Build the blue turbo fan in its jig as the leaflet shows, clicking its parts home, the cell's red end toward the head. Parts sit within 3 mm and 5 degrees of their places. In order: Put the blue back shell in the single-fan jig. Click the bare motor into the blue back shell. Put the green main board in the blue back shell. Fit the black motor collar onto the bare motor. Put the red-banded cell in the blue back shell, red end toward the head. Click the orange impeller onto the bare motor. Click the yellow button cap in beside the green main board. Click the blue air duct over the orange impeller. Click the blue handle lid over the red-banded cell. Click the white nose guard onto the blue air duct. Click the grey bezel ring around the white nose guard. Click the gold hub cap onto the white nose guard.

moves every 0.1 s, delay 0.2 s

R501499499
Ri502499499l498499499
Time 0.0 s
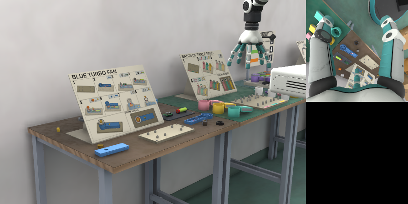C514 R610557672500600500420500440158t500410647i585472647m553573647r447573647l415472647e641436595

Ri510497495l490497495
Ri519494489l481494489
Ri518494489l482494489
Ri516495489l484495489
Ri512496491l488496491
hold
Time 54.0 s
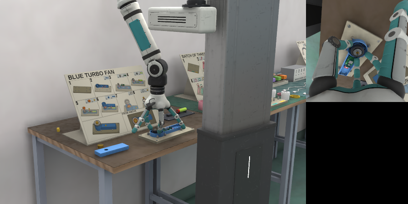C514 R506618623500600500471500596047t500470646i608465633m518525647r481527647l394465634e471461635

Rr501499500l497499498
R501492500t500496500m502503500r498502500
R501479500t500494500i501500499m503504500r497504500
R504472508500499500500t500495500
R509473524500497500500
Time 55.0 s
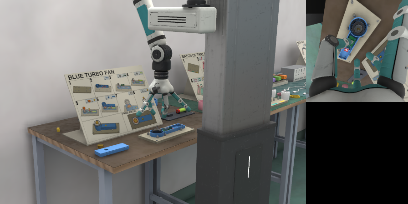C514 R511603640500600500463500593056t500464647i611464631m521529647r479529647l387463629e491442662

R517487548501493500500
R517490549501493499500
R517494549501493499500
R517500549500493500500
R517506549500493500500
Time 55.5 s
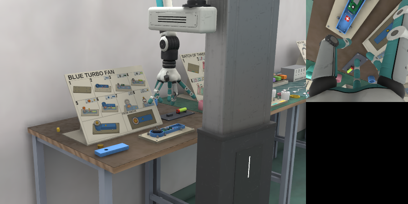C514 R519597664500600500452500588056t500464647i611464631m521529647r479529647l387463629e513434675

R517510549501493499500
R516513548501493500500
R516515547500493500500
R516516546500493500500
R516515545500493500500
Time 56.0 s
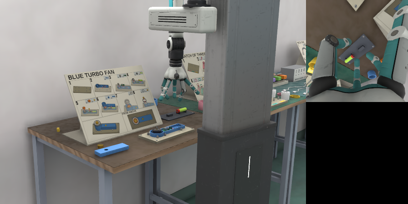C514 R529602693500600500439500579056t500464647i611464631m521529647r479529647l387463629e533439686

R515514543501493500500
R513511536501494500500
R510508527501496500500
R506505517501498500500
R503502506
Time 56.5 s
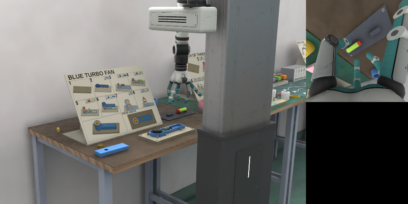C514 R536609714500600499431500572056t500464647i611464631m521529647r479529647l387463629e540448691

hold
hold
R500499499
hold
hold
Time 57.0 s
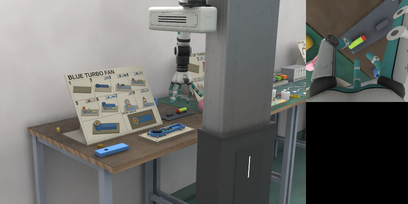C514 R538611719500600500429500571056t500464647i611464631m521529647r479529647l387463629e542450691

R499499499
hold
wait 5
R501505498t500503500m498497500r502497500
R501512497t500505500m497496500r503496500
R501516496m497496500r503496500
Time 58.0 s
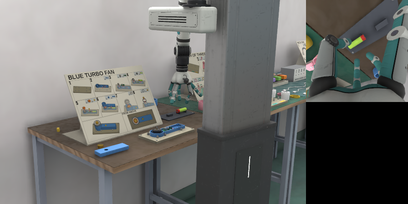C514 R537612719500600500430500571055t500465646i611464631m521528647r479529647l387463629e542451692

R501517497t500505500m497496500r503496500
R501515498t500505500m497496500r503496500
R501512498t500505500m497496500r503496500
R501509499t500505500m497495500r503496500
R500506499t500505500m497495500r503496500
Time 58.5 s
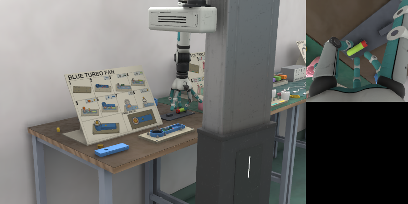C514 R538620718500600500430500571039t500473647i611464631m516522647r484523647l387463629e541459693

R500503499t500505500m497495500r503496500
R500501499t500505500m496495500r503496500
Rt500505500m496495500r503496500
Rt500505500m496495500r503495500
Rt500505500m496495499r503495500
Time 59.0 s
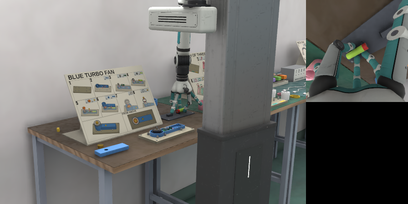C514 R538622718500600500430500571024t500480647i611464631m511516647r488517647l387463629e541461693

Rt500505500m499499499r503495500
Rt500501499m499498498r501499499
Rt500505497i501500499m496494497r503496497l501500501
Rt500510494i498501502m494491495r505493495l504501504
Rt500513493i494502505m493489494r506491494l506502505
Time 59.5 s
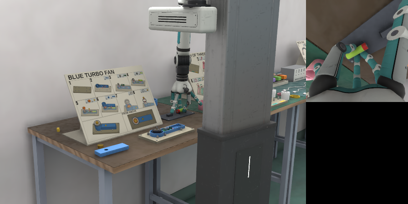C514 R538622718500600500430500571018t500483647i611464631m509514647r490514647l387463629e541461693

R501498499i493502506l507502506
R501490499i493502506m496490495r503492496l506502505
R500481498i494502505m497490495l506502505
R498477488i496501503l506502505
R496478475
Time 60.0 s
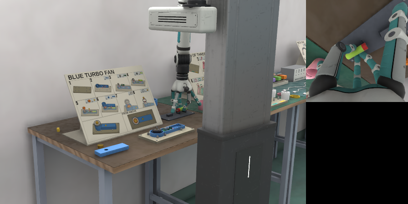C514 R538620718500600500430500571014t500484647i604467637m507513646r492513646l395466636e542459693

R494485462i498500501m497489495r502491496
R493493452
R492498447
R492499447
R493499448m498489495r501491496
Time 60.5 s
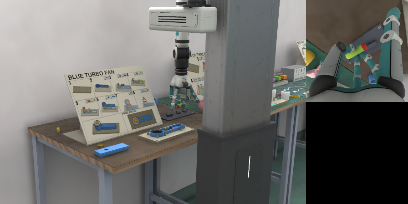C514 R534612697500600501430500571014t500484647i596468642m507512647r492512646l400467640e536448690

R493499448
R493499448
R492499447
R492500448t500513493m499489495r501491496
R493500449
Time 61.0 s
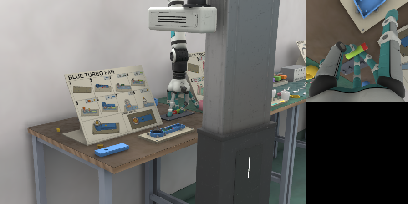C514 R530612668500600501430500571014t500484647i596469643m507512647r492512646l400467640e523449686

R494502453
R495504460
R497508474m500488495r500491496
R499511487
R501508495
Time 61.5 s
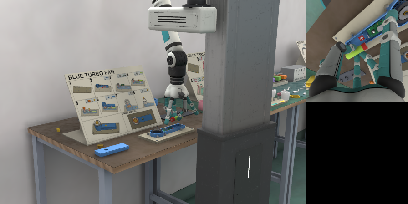C514 R526614646500600501430500571014t500483647i596469643m508512647r492512646l400467640e504458678

hold
R501499500
Rt500514492m500489495r499491497
hold
hold
